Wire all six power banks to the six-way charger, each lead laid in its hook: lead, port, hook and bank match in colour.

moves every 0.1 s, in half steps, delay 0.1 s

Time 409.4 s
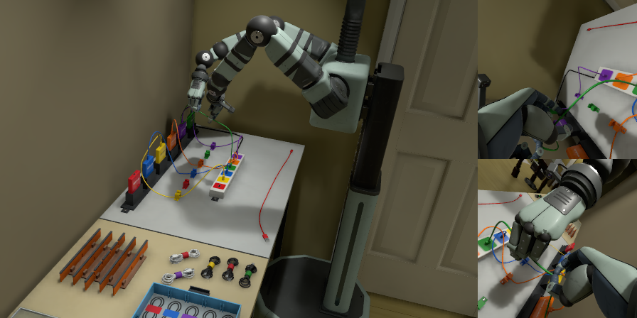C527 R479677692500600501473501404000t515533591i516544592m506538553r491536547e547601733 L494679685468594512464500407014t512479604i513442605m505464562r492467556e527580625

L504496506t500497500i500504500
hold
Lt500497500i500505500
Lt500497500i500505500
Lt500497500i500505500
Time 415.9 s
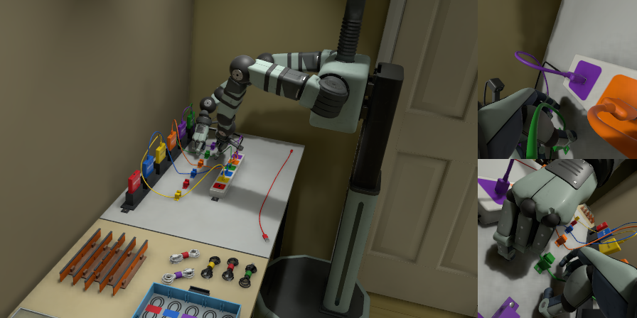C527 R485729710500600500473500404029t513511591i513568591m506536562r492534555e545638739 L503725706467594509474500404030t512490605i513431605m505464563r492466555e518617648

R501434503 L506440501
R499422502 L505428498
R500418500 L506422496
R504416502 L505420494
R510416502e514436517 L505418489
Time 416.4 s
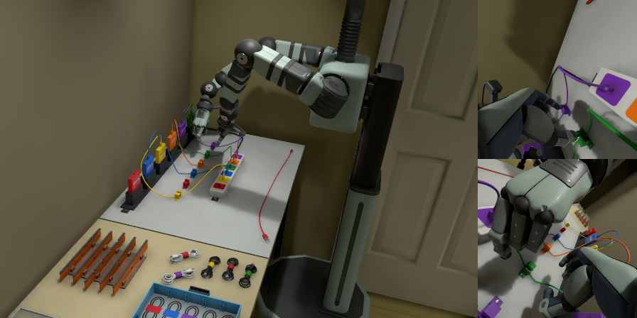C527 R485712710500600500473500404029t513511591i513568591m506536562r492534555e545621742 L504709706467594509474500404030t512490605i513431605m505464563r492466555e521602647

R514414502 L507416484
R518412504 L507414479
R520412505 L504416476
R520410505 L503416475
R521410503 L504414476e532446453
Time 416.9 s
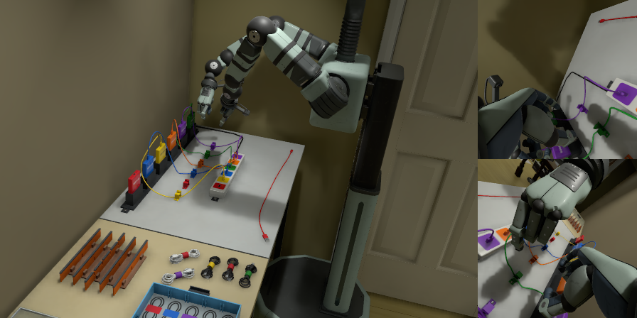C527 R488688712500600500472500404029t513511591i513568591m506536562r492534555e551601746 L505686701467594509474500404030t512490605i513431605m505464563r492466555e529582639

R520418505 L504420476e533452456
R514450502 L503452484
L502484495
R500500500
hold
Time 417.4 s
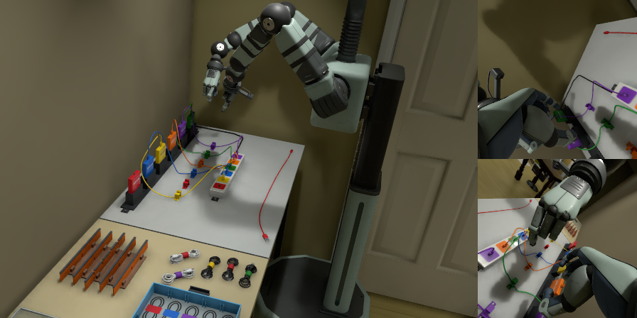C527 R492672712500600500473500404029t513511591i513568591m506536562r492534555e558589747 L506670696467594509474500404030t512490605i513431605m505464563r492466555e536571631

hold
hold
R503496497 L505498498
R502496496 L503498497
hold
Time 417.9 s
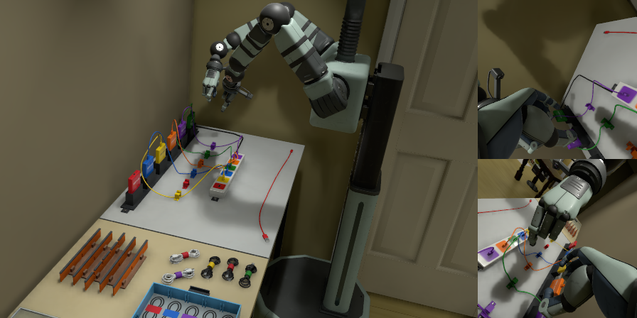C527 R492672712500600500473500404029t513511591i513568591m506536562r492534555e558589747 L506670697467594509474500404030t512490605i513431605m505464563r492466555e537571631

hold
R503500499
hold
B498502500
B493509501
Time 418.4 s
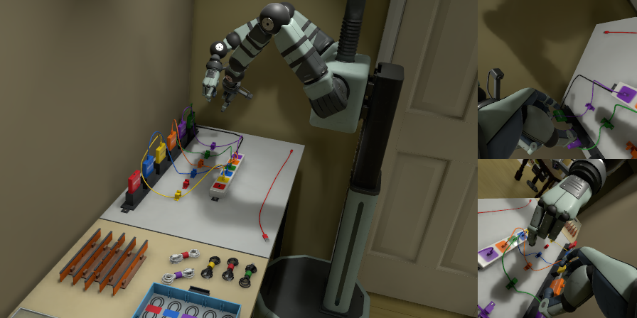C527 R492672712500600500473500404029t513511591i513568591m506536562r492534555e558589747 L506670696467594509474500404030t512490605i513431605m505464563r492466555e537571631

L503498497 B486518502
B479527503
B473535503
B468542504
B464547504
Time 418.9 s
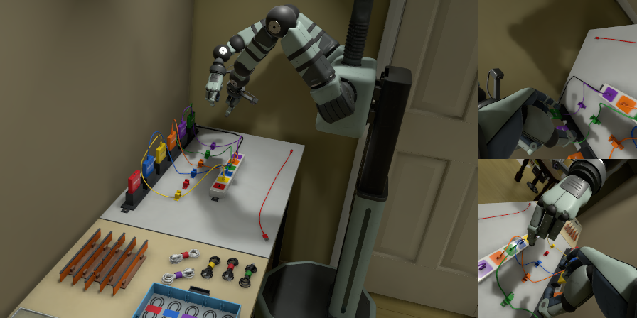C527 R496672698500600500473500404029t513511591i513568591m506536562r492534555e562589733 L510670683467594508474499403030t512490605i513431605m505464563r492466555e542571616

B461550504
B461550504
B462549505
B464546505
B467542504
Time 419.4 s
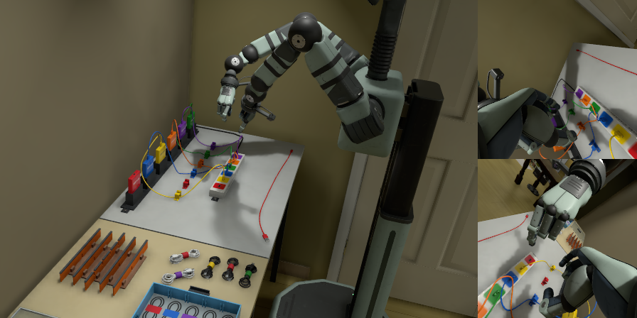C527 R508672664500600500475500403029t513511591i513568591m506536562r492534555e573589700 L523670648467594508476500403030t512490605i513431605m505464563r492466555e555571584

B472536503
L502500505500500500500 B478529502
B485520502
B492510501
hold
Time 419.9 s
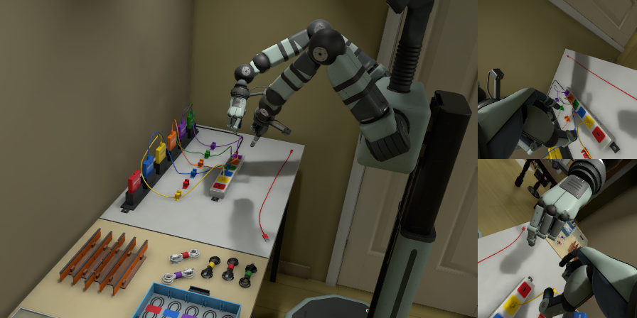C527 R517671640500600500476500403029t513511591i513568591m506536562r492534555e581590678 L531670625467594508477500403030t512490605i513431605m505464563r492466555e564571561

hold
hold
hold
hold
hold
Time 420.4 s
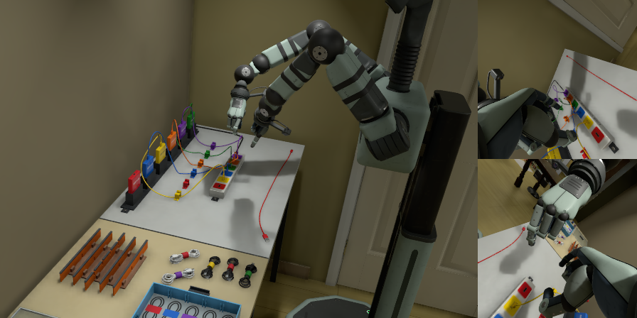C527 R516672641500600500476500403029t513511591i513568591m506536562r492534555e581589678 L531671626467594507477500403030t512490605i513431605m505464563r492466555e564571561

hold
hold
hold
hold
Rt501504500i501497500 L492500490505486494500t500496500i500503500
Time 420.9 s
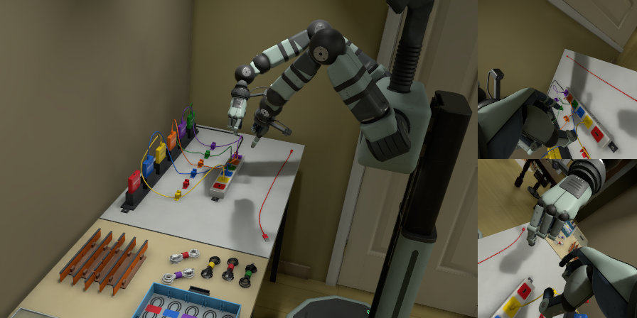C527 R517672641500600500476500403029t513511591i513568591m506536562r492534555e581589678 L531670626467594508477500403030t512490605i513431605m505464563r492466555e564571561

Rt501507500i501493500 L482502481508474486500t500493500i500507500
Rt501510500i501490500 L478502477510468483500t500490500i500510500
Rt501510500i501489500 L475502478510468483500t500495500i500505500
Ri500495500 L476502480509468484500t500495500i500505500
Rt501504500i501495500 L477502479509468484500t500496499i500505499
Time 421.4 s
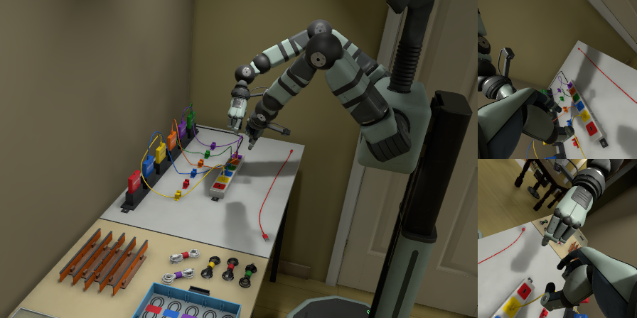C527 R517672640500600500476500403015t514520591i514558591m506536562r492534555e581589678 L527671621477597508500508400017t513482605i513440605m505464563r492466555e561573555

Rt501504500 L477502479510470483500t501487497i501514497m500500498r500500498
Rt500498499i501494498r500500499 L477504479509470484500t500497499i500503499m500499500r500501500
Rt500496499i500499500r500499500 L477504479509468484500t500502501i500497501r500500501
Rt500499500 L479502479509468484500m500500501r500500501
Rt500502499i500499500 L479502479510468483500
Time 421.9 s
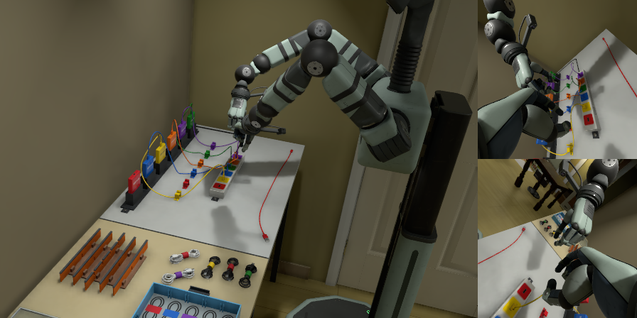C527 R517672641500600500476500403009t514523590i515552591m506536562r492534555e581589678 L520672616489599512531515406008t513475604i513446604m505463562r492466555e558576548

Rt501510497i502491496m500501498r500501498 L477502479510468483500
Rt500501500i500500501m500501500r500501500 L477502479509470484500
Rt500501500i499500500 L477504479509470484500
Rt500498502i499505502r500500501 L477504479509468484500
L477504479509468484500
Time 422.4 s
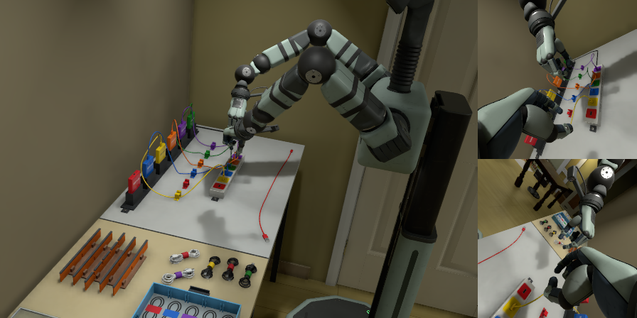C527 R517672640500600500476500403004t515527589i515550591m506537562r492534555e581589678 L513673610501598520559516421013t513479605i513443605m506463563r492466555e556579543

L479502479509468484500
L479502478511468485500
L479502478511470485500
L477504479510470483500
L479504479510468483500
